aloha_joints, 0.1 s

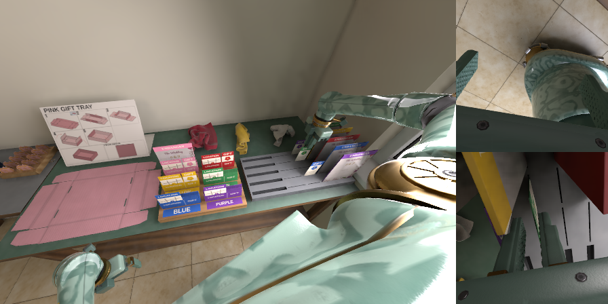R joints 66 88 -87 79 115 -77 -56, 339 -625 932, 0 0 -100, -93 37 0, 16. L joints 1 5 -1 95 41 -111 38, 346 264 736, 0 0 -100, 0 -100 0, 110. Torso joints 398. Base. Head -32 48. Camera 113 -42 1434, 57 -35 -74, -53 -85 0
[0.014, 0.092, -0.021, 1.658, 0.722, -1.943, 0.661, 1.00, 1.155, 1.534, -1.519, 1.383, 2.015, -1.335, -0.982, 0.15, 0.398, 0.000, 0.000, 0.000, -0.559, 0.837]

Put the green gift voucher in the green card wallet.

[0.014, 0.092, -0.021, 1.659, 0.722, -1.943, 0.661, 1.00, 1.130, 1.512, -1.532, 1.359, 2.007, -1.289, -1.003, 0.15, 0.398, 0.000, 0.000, 0.000, -0.558, 0.838]
